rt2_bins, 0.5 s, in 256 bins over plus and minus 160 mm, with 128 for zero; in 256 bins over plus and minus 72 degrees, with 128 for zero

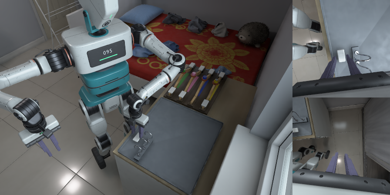R 398 -404 1028, 0 0 -100, 17 -99 0, 26. L 401 -3 837, 0 0 -100, 92 40 0, 42. Base. Camera 988 -308 1772, -60 38 -70, 55 84 -2

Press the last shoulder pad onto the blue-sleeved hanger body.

0 128 128 128 128 128 128 203 128 128 104 128 128 129 172 128 128 128
